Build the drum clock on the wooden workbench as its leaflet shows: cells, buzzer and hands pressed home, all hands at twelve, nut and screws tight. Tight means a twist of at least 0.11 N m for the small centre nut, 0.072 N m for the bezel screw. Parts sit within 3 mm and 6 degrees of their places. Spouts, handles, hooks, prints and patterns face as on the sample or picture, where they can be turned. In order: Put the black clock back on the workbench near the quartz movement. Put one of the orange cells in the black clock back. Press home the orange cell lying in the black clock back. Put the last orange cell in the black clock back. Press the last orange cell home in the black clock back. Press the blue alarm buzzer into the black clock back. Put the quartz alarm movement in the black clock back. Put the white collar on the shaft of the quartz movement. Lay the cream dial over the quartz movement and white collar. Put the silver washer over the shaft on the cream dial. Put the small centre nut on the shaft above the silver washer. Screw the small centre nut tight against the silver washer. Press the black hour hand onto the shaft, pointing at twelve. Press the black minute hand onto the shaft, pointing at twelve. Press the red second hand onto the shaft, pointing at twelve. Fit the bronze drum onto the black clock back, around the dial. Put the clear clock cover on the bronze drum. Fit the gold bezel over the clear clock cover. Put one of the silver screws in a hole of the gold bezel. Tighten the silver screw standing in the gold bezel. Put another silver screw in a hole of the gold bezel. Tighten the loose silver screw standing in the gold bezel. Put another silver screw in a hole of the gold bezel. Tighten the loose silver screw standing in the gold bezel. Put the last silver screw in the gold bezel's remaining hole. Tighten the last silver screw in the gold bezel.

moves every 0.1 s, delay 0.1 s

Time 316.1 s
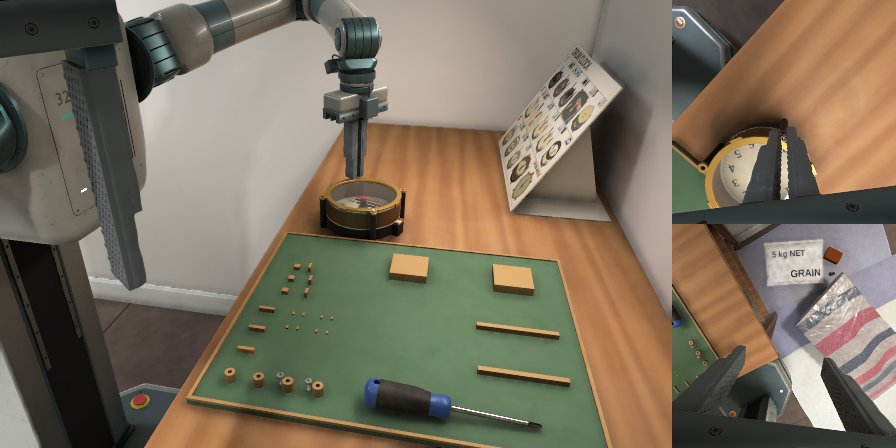C530 R459545302500600500426500433092e387517279 L507612500499600500574500567008e479534579

L499499500500455499505
L499500500500437500500e500498500
L499500501500431500500
L499500501500429500500
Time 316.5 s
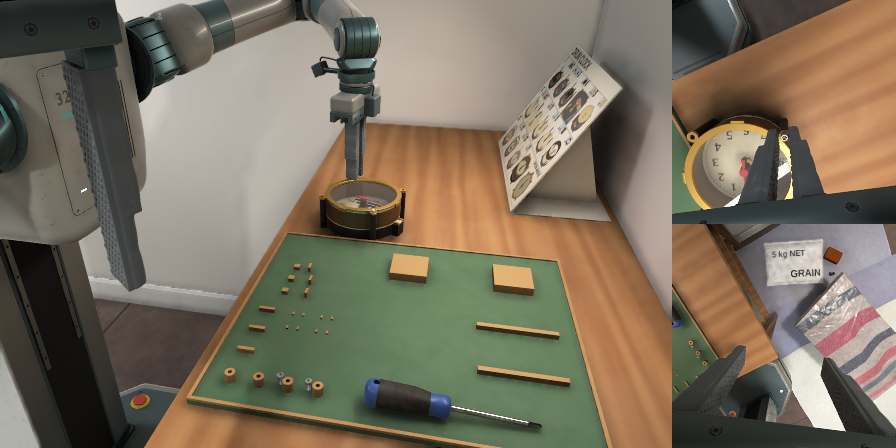C530 R459545302500600500426500433092e387517279 L507613500500600500535500594013e478534579

L499499501500429500500e500496499
L499499500500429500500
L499499500500429500500
L499499500500429500500e501497498
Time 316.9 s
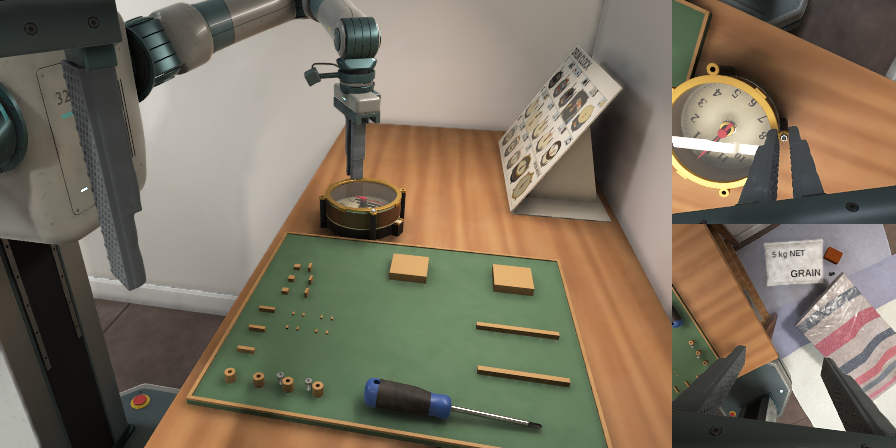C530 R459545302500600500426500433092e387517279 L507612500500600500457500590013e478533579

L499499501500429500500
L499499501500429500500
L499500501500429500500e500497499
L499500501500428500500
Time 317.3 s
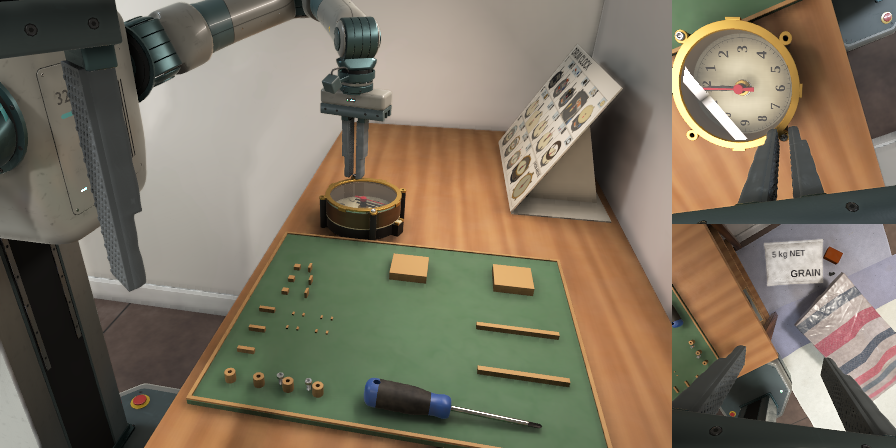C530 R459546302500600500426500433092e387517279 L507612500500600500405500532013e478532579

L499499500501428500500
L499499500501429500500e502497498
L499499500500429500500
L499499501500429500500e499495500
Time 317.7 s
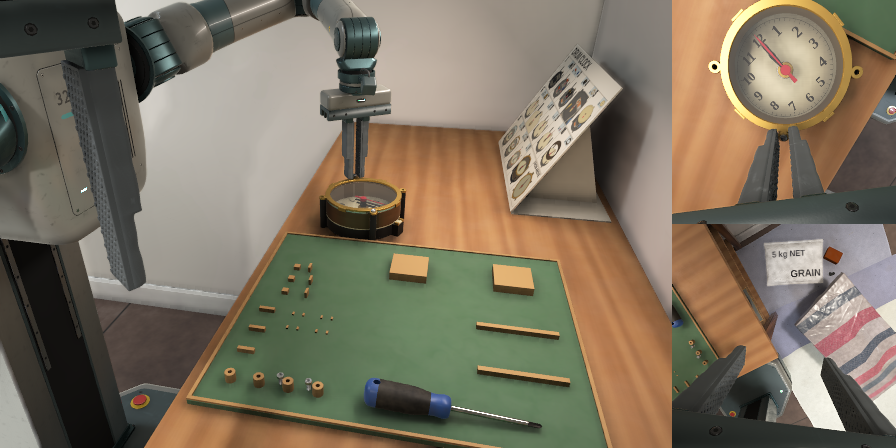C530 R459545302500600500426500433092e387517279 L507612500499600500411500454013e478531579

L499499501500429500500
L499499501500429500500
L500499500501429500500e502496498
L500499500501428500500
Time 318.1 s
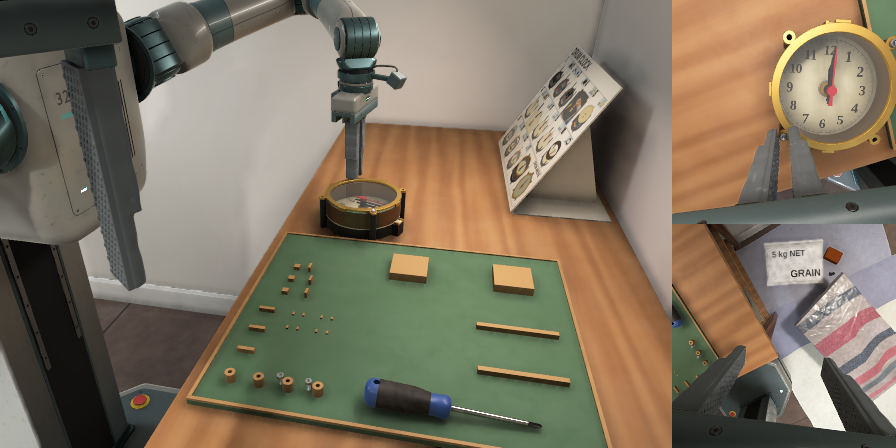C530 R459545302500600500426500433092e387517279 L507612500499600500471499404013e478530579

L500499500501428500500e502494497
L499500500500429500500
L499500501500429500500
L499499501500429500500e501497497
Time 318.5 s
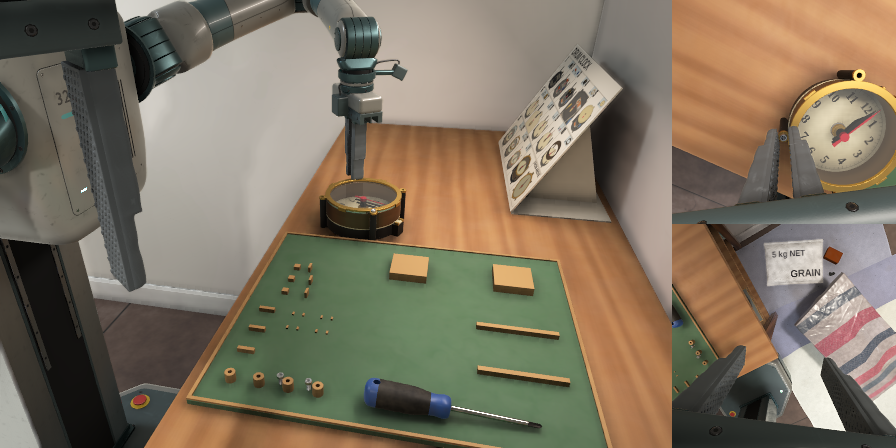C530 R459546302500600500426500433092e387517279 L507612500499600500549500413013e478529578

L499499501501432500500
L499499500501451500500
L499499500500472500500
hold
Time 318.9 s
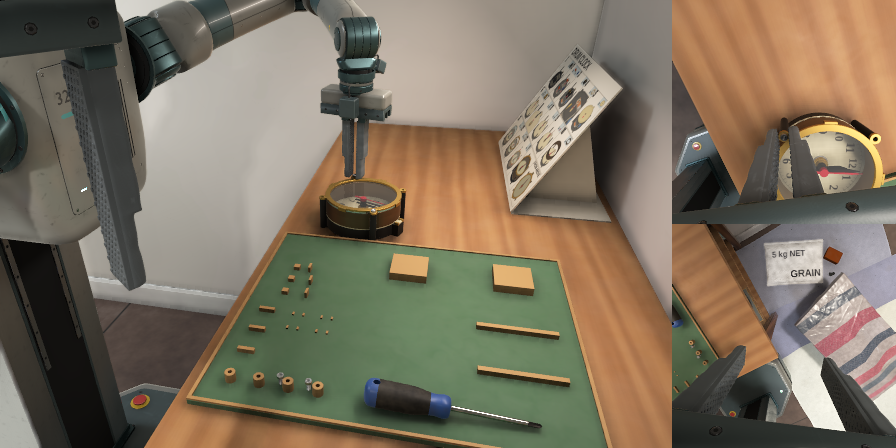C530 R459545302500600500426500433092e387517279 L507612500499600500593500463013e478529578

L499499501500497500500
hold
hold
L499500500500523500487e501498499
L499500500500545500500
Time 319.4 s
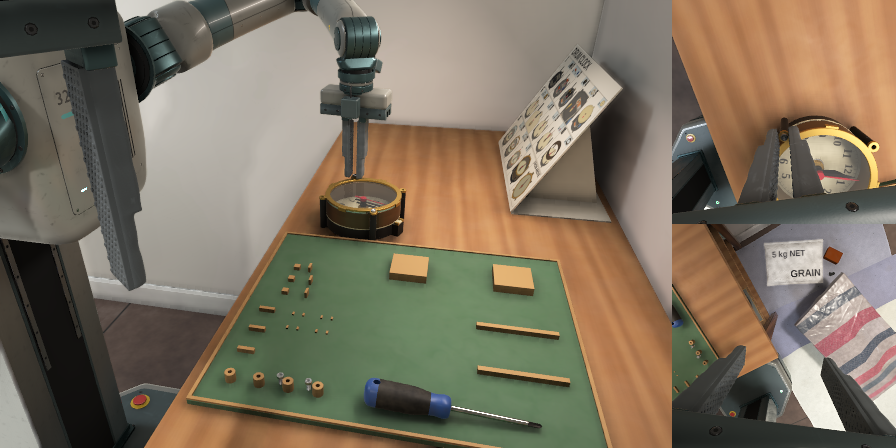C530 R459545302500600500426500433092e387517279 L507612500499600500595501468013e478529578

L499500500499562500500
L499500500499568500500e501503500
L499500500499570500500
L499500500499571500500
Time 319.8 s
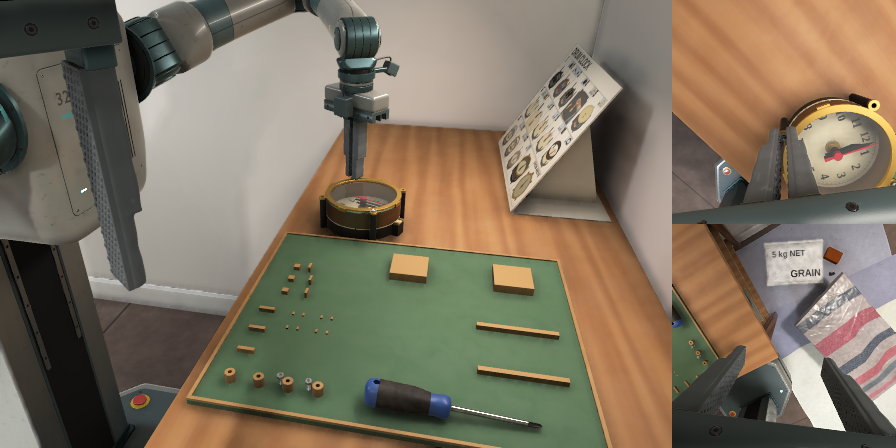C530 R459545302500600500426500433092e387517279 L507612500499600500563500422007e478529578

L499500500499571500500e501503500
L499500500499571500500
L499500500499571500500
L499500500499571500500e501501499
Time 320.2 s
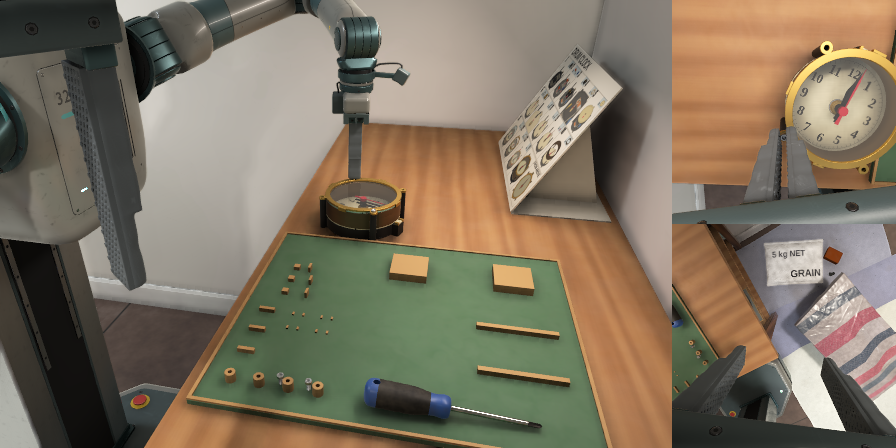C530 R459545302500600500426500433092e387517279 L507612500499600500488500401007e478530578

L499500500499571500500
L499500500499571500500
L499500500499571500500e501504500
L499500500499571500500
